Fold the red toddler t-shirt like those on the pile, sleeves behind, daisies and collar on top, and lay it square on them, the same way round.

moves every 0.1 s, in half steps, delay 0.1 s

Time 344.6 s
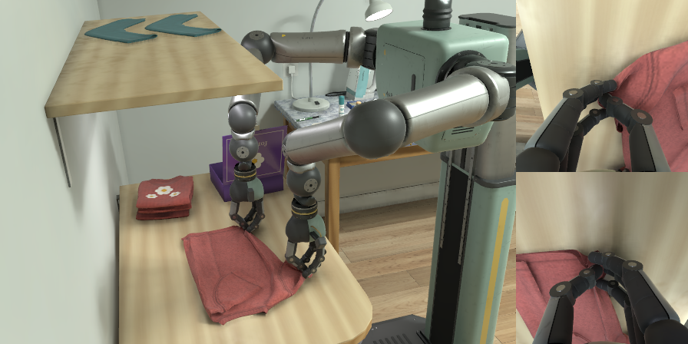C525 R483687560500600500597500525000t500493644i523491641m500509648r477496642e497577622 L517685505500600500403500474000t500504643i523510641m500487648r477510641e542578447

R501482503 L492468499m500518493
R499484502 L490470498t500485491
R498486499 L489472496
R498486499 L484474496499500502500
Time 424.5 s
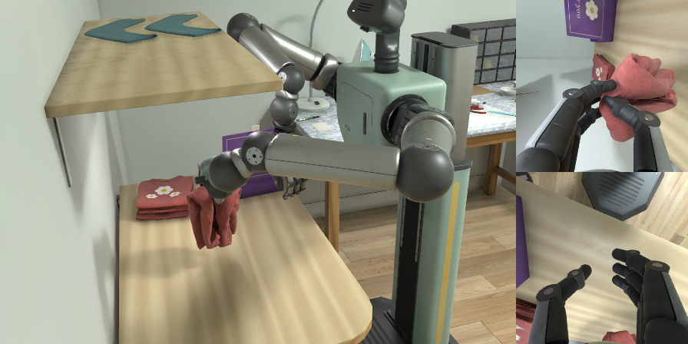C525 R511668574500600500562499421030t500475645i523523647m500523646r477522647e487566639 L465630517477547585512588455001t500512643i523510642m500494648r477503644e563599445

L471494525502504501500
L468494526
L465492529499502502500
L464494531501504503500
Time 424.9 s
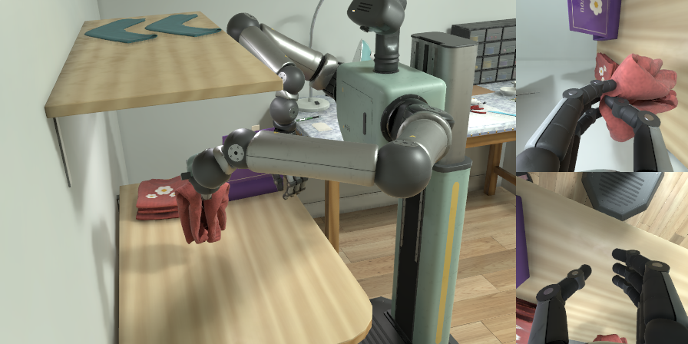C525 R511668574500600500562499421030t500475645i523523647m500523646r477522647e487566639 L457629522479546586511589456001t500512643i523510642m500494648r477503644e555598448

L465494534502504501500
L466494536502504501500
L468494537
L470494538502502501500
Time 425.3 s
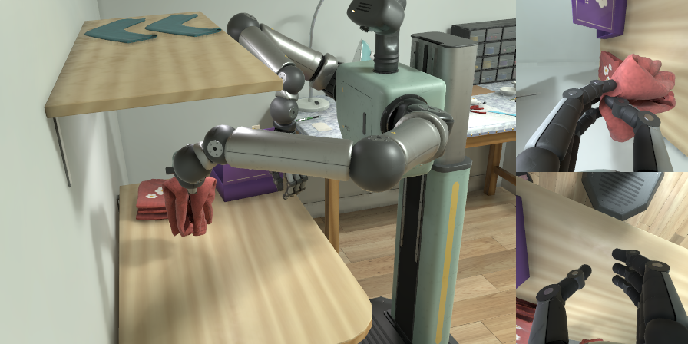C525 R511668574500600500562499421030t500475645i523523647m500523646r477522647e487566639 L449628529482545588509589456001t500512643i523510642m500494648r477503644e545597453

L472494538502502501500
L473496541502504501500
L475496546
L476496551502502501500
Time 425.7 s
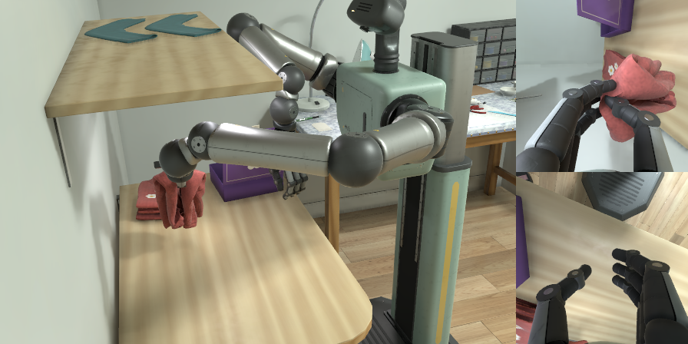C525 R511668574500600500562499421030t500475645i523523647m500523646r477522647e487566638 L443627538484543589508590457001t500512643i523510642m500494648r477503644e537597459

L474496554502504501500
L473496558502504501500e457498543
L474496561502504501500e459498544
L473496564e458502546
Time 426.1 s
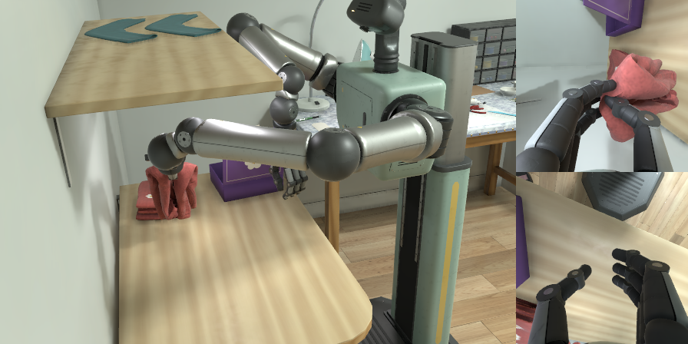C525 R511668574500600500562499421030t500475645i523523647m500523646r477522647e487566638 L437627550487542590507591458001t500512643i523510642m500494648r477503644e528597467

L474496565502502501500e460506549
L477496564504504501500e462504552
L477498564
L479498565502502501500
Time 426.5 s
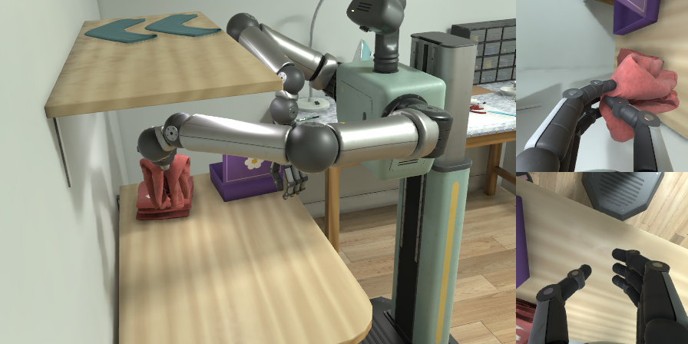C525 R511668574500600500562499421030t500475645i523523647m500523646r477522647e487566638 L430627564489541591505591460001t500512642i523510642m500494648r477503644e520597477

L482496562502502501500
L484496558
L487498555502500501500
L490500554
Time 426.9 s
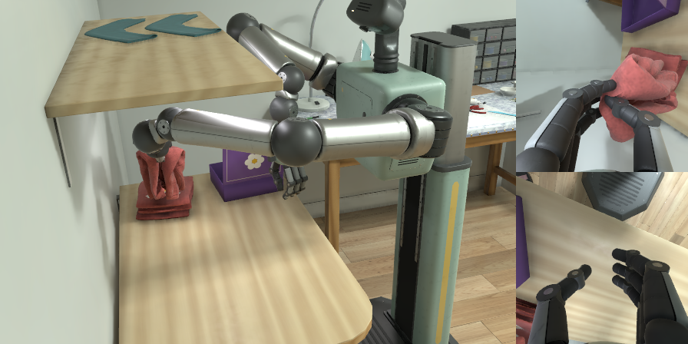C525 R511668575500600500562499421030t500475645i523523647m500523646r477522647e487566638 L426626577491540591504592461001t500512642i523510642m500494648r477503644e513598487

L491500555502500501500
L492498553
L493498555502502501500
L493498555
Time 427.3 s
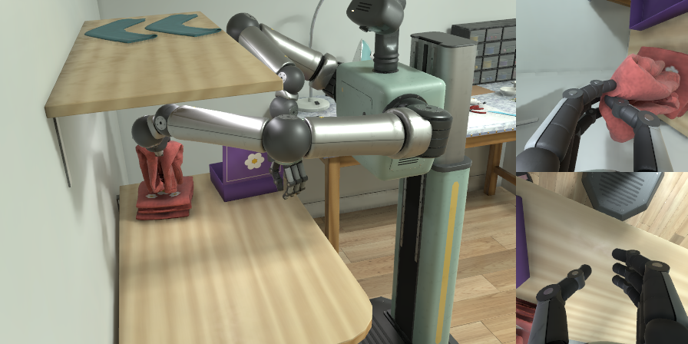C525 R511668575500600500562499421030t500475645i523523647m500523646r477522647e487566638 L423627589491539592504592462001t500512642i523510642m500494648r477503644e509599496

L493500557502500501500
L493500555
L496500554502500501500
L496500554504500501500
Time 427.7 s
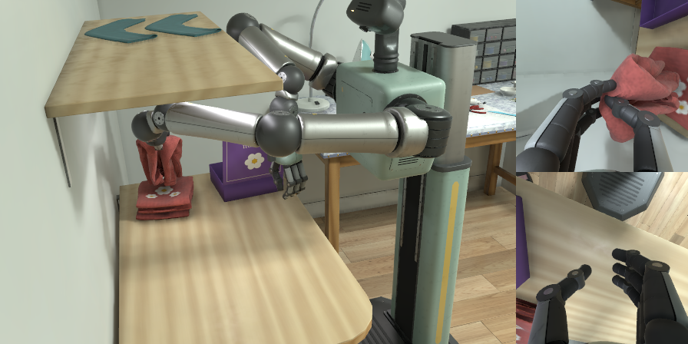C525 R511668575500600500562499421030t500475645i523523647m500523646r477522647e487566638 L421627601492537592504593463001t500512642i523510642m500494648r477503644e506600507

L495500552
L496500550
L496500548
L497500546502500501500
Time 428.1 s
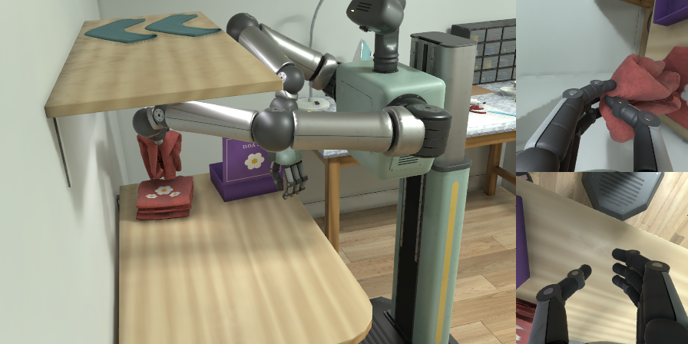C525 R511668575500600500562499421030t500475645i523523647m500523646r477522647e487566638 L419627613492536593503593464001t500512642i523510642m500494648r477503644e503602517

L498500542
L498500538502500501500
L500498534
L501498530
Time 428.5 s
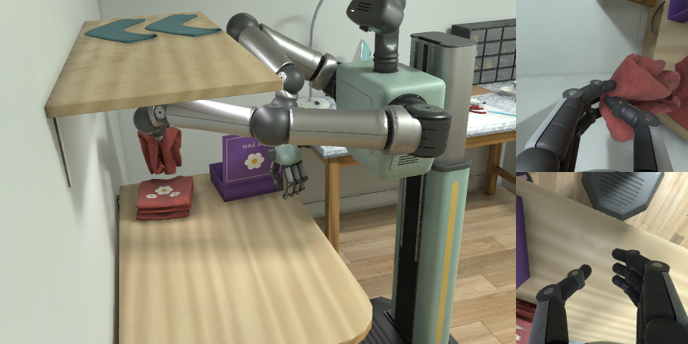C525 R511668575500600500562499421030t500475645i523523647m500523646r477522647e487566638 L418628622492535593503594465001t500512642i523510642m500494648r477503644e503603528

L501498524502500501500
L502498518
L501500513
L503500508
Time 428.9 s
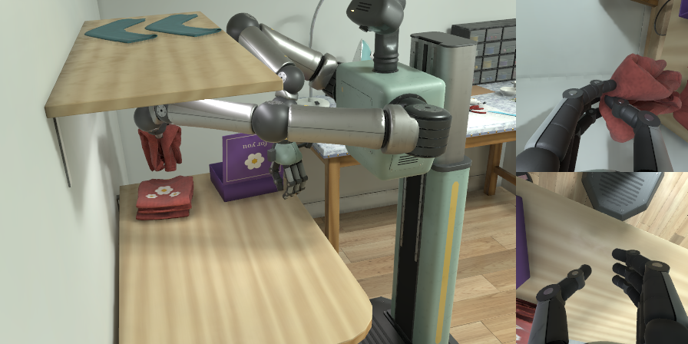C525 R511668575500600500562499421030t500475645i523523647m500523646r477522647e487566638 L417628627492534594503594466001t500512642i523510642m500494648r477503644e503604536

hold
hold
hold
hold
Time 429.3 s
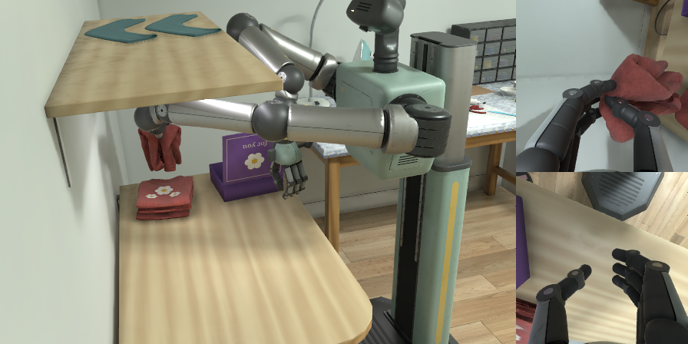C525 R511668575500600499562499421030t500475645i523523647m500523646r477522647e487566638 L417628628492534594503594466001t500512642i523510642m500494648r477503644e504604538

hold
L509496495
L509496493
hold
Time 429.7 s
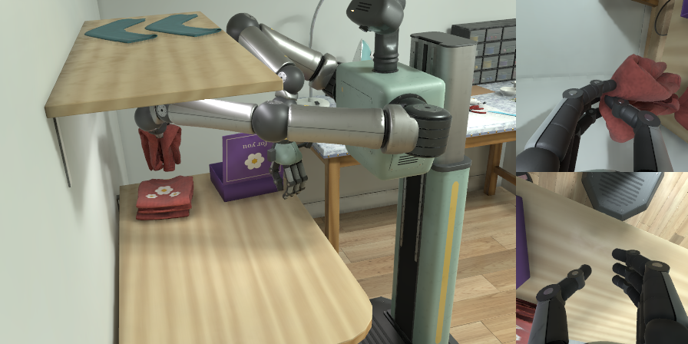C525 R511668575500600499562499421030t500475645i523523647m500523646r477522647e487566638 L417628628492534594503594466001t500512642i523510642m500494648r477503644e503604537

hold
hold
hold
hold
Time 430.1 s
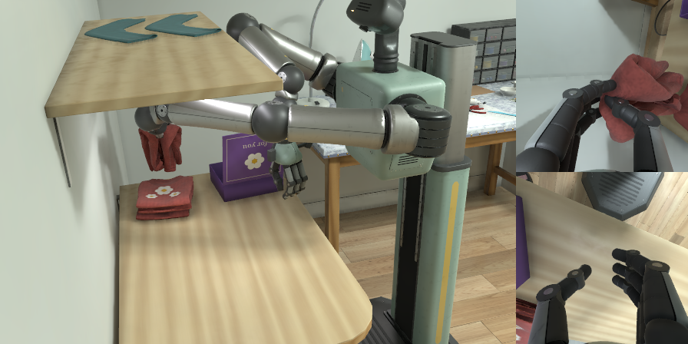C525 R511668575500600499562499421030t500475645i523523647m500523646r477522647e487566638 L417628627492534594503594466001t500512642i523510642m500494648r477503644e503604536

L505498498
hold
hold
hold
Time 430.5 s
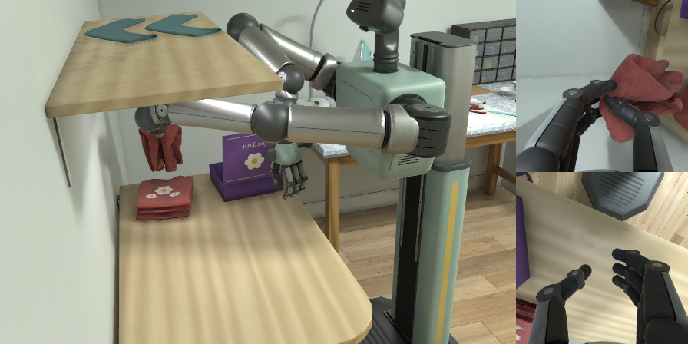C525 R511668575500600499562499421030t500475645i523523647m500523646r477522647e487566638 L417628627492534594503594466001t500512642i523510642m500494648r477503644e503604536

hold
hold
hold
hold
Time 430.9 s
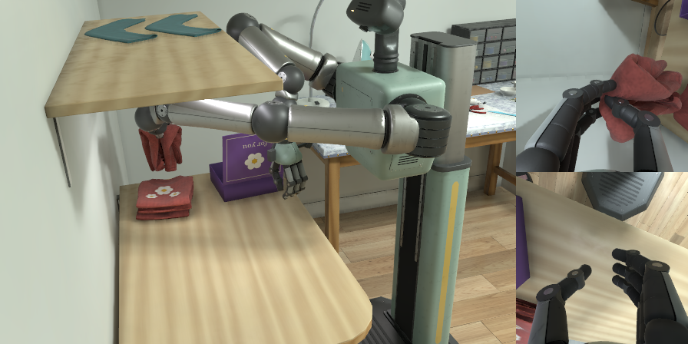C525 R511668575500600499562499421030t500475645i523523647m500523646r477522647e487566638 L417628627492534594503594466001t500512642i523510642m500494648r477503644e503604536

hold
hold
hold
hold
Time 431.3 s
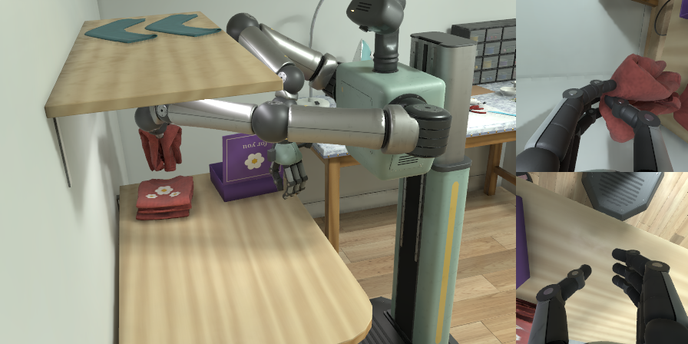C525 R511668575500600499562499421030t500475645i523523647m500523646r477522647e487566638 L417628627492534594503594466001t500512642i523510642m500494648r477503644e503604536

hold
hold
L505504498498500499500
L506510496496500500500
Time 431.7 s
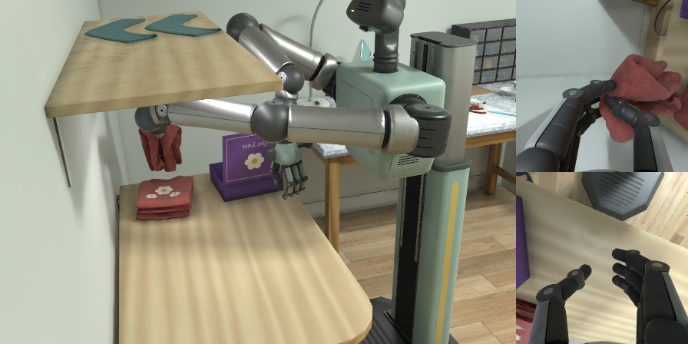C525 R511668575500600499562499421030t500475645i523523647m500523646r477522647e487566638 L417628627492534594503594466001t500512642i523510642m500494648r477503644e503604536

L506512496496500500500
L504514495496500500500
L504516495494500500500
L507516494492500499500
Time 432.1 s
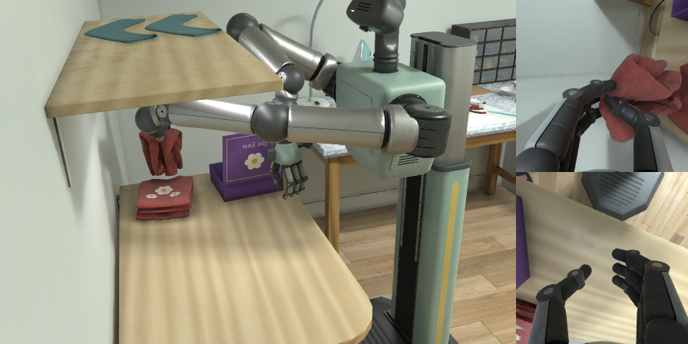C525 R511668575500600499562499421030t500475645i523523647m500523646r477522647e487566638 L417632627492538592503592462001t500512642i523510642m500494648r477503644e503604537

L506514491491500501500
L506512490491500501500
L506512485490500498500
L505510481487500499500
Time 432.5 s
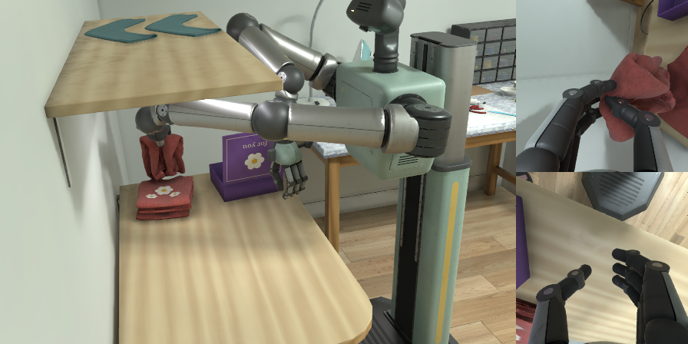C525 R511668575500600499562499421030t500475645i523523647m500523646r477522647e487566638 L417636625493544589504590456001t500512642i523510642m500494648r477503644e503603538

L508508480487500499500e501490496
L508510480487500499500e500490496
L506510479487500499500
L506510479487500499500
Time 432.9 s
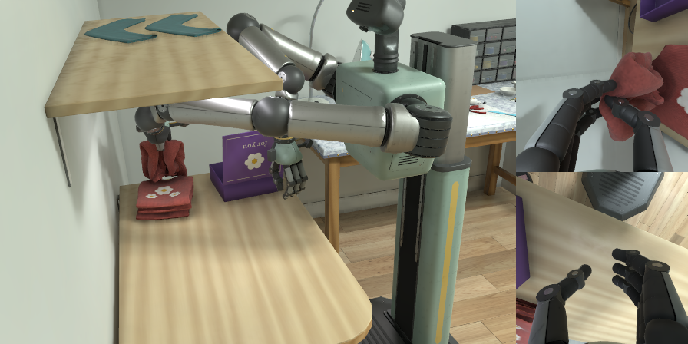C525 R511668575500600499562499421030t500475645i523523647m500523646r477522647e487566639 L418638621493553585504585447001t500512642i523510642m500494648r477503644e504601536

L507514481489500500500
L505514481489500500500
L506516479490500498500
L506518479488500497500
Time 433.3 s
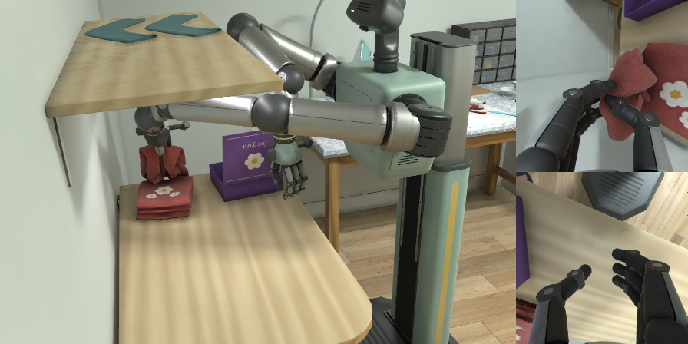C525 R511668575501600499562499421030t500475645i523523647m500523646r477522647e487566638 L418642617493560580505580440001t500512642i523510642m500494648r477503644e504599536

L505518481487500499500
L507516481489500500500
L507516481491500501500
L505514483492500499500
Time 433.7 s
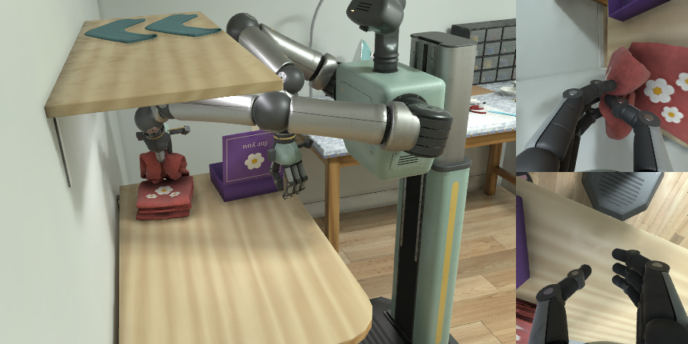C525 R511668575500600499562499421030t500475645i523523647m500523646r477522647e487566638 L419646613494566575506575434001t500512642i523510642m500494648r477504644e504598536

L505510487492500499500
L506508491
hold
hold
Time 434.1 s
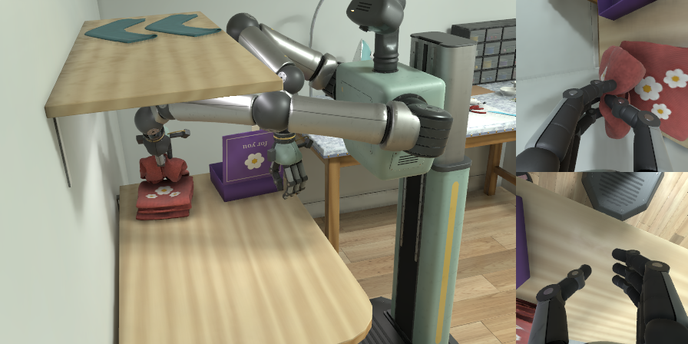C525 R511668575500600499562499421030t500475645i523523647m500523646r477522647e487566638 L419649610494569572506572431001t500512642i523510642m500494648r477504644e504597536

hold
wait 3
L504502495498500499500
L506506491496500500500
L507508488496500500500
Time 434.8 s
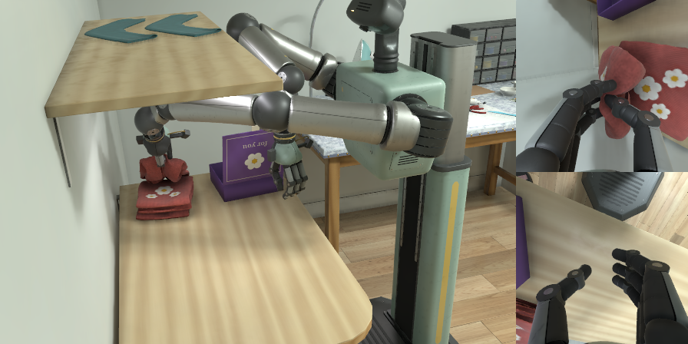C525 R511668575500600499562499421030t500475645i523523647m500523646r477522647e487566638 L419649610494570571506572430001t500512642i523510642m500494648r477504644e504597536

L506508485496500500500
L505512483494500500500
L505514483492500499500
L507514483492500499500
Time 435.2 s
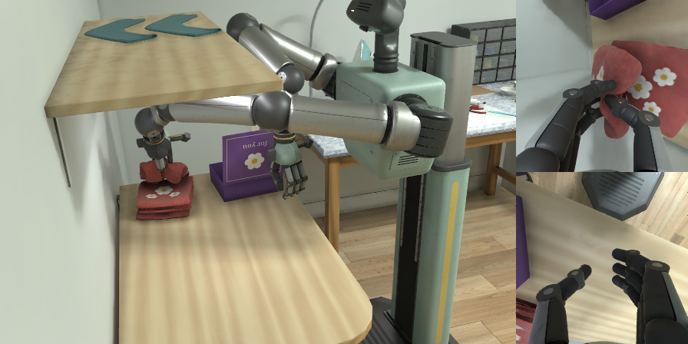C525 R511668575500600499562499421030t500475645i523523647m500523646r477522647e487566638 L419652607494573569506569428001t500512642i523510642m500494648r477504644e504597535

L507514481494500500500
L505514481494500500500
L505514481494500500500
L507512483492500499500
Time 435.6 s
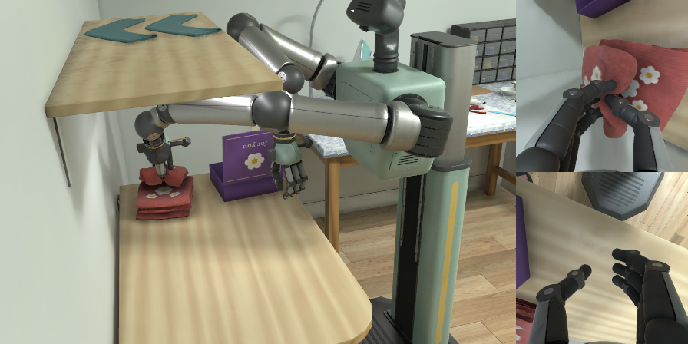C525 R511668575500600499562499421030t500475645i523523647m500523646r477522647e487566638 L420656603495576565507565424001t500512642i523510642m500494648r477504644e504597535

L507512483494500500500
L507512483494500500500
L505514481494500500500
L505512481494500500500
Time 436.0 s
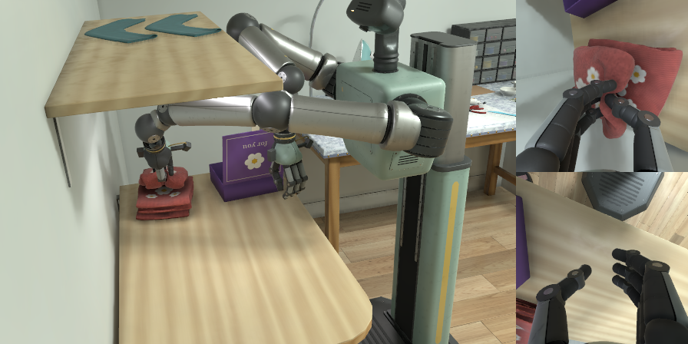C525 R511668575500600499562499421030t500475645i523523647m500523646r477522647e487566638 L420659600495579561507561421001t500512642i523510642m500494648r477504644e504597534

L505512481494500500500
L505512481494500500500
L505512481496500500500
L505510483496500500500
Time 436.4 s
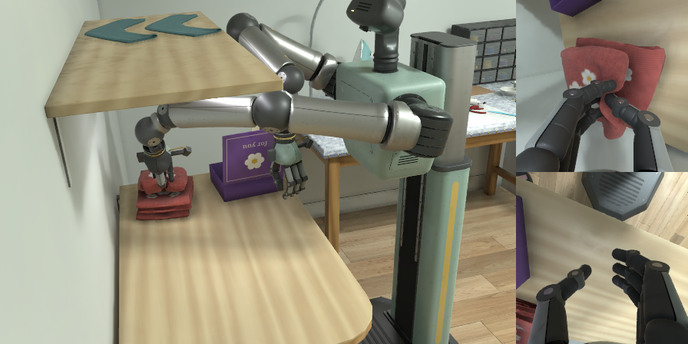C525 R511668575500600499562499421030t500475645i523523647m500523646r477522647e487566638 L420662596496582557507557418001t500512642i523510642m500494648r477504644e504597533

L506510485496500500500
L506506490496500500500
L504504491
hold
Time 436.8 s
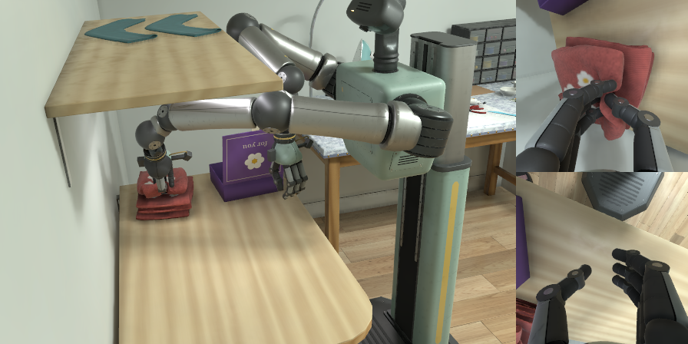C525 R511668575500600499562499421030t500475645i523523647m500523646r477522647e487566638 L421665593496584555507555417001t500512642i523510642m500494648r477504644e504596532

L505500498
L505498498
hold
hold
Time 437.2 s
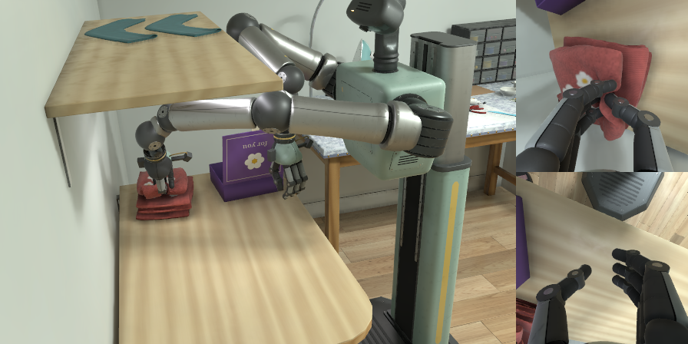C525 R511668575500600499562499421030t500475645i523523647m500523646r477522647e487566638 L421665592496584554507554416001t500512642i523510642m500494648r477504644e504596532

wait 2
L503498497500502500500
L504498495500506500500
L505500493500508500500
L505500493500510500500
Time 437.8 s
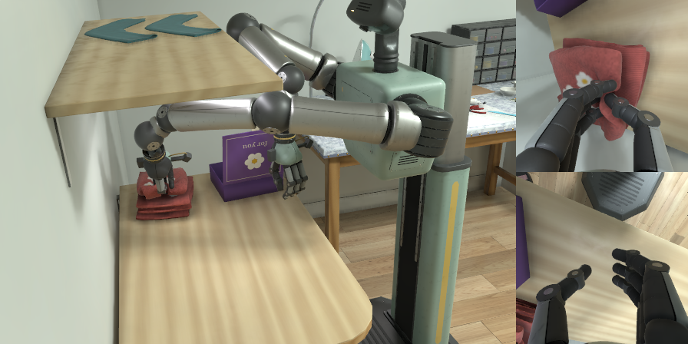C525 R511668575500600499562499421030t500475645i523523647m500523646r477522647e487566638 L421665591497584554505554416001t500512642i523510642m500494648r477504644e504597532

L504500491500512500500
L504500491500512500500
L506500491500510500500
L506498490499510502500
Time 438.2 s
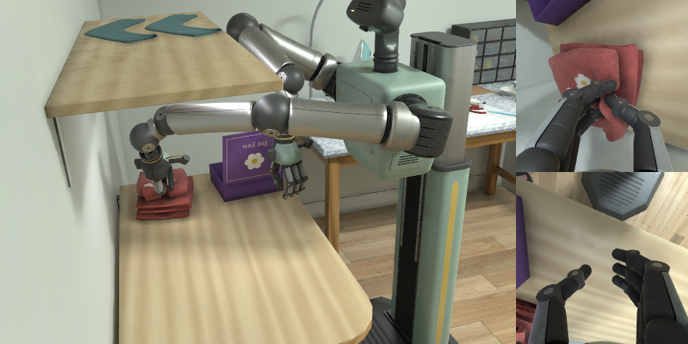C525 R511668575500600499562499421030t500475645i523523647m500523646r477522647e487566638 L421666590502584554498554416001t500512642i523510642m500494648r477504644e504599535

L506498491499512502500
L506498491500510500500
L507500494500508500500
hold
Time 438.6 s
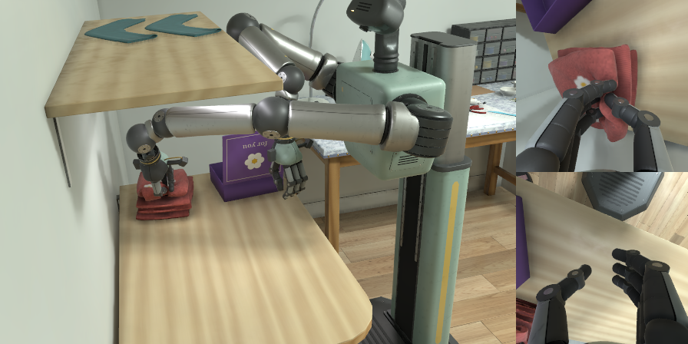C525 R511668575500600499562499421030t500475645i523523647m500523646r477522647e487566638 L421666588506584554491554416001t500512642i523511641m500494648r477504644e504602537

L506498496500502500500
L505498498
hold
hold
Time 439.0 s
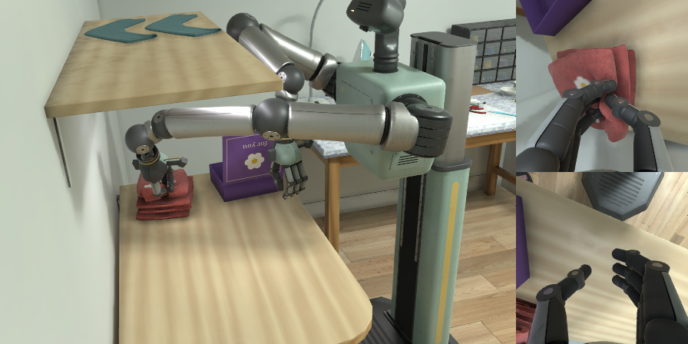C525 R511668575500600499562499421030t500475645i523523647m500523646r477522647e487566638 L421666588507584554489554417001t500512642i523511641m500494648r477504644e504603538

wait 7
L506500496
L509502495
L510504495
L511506494
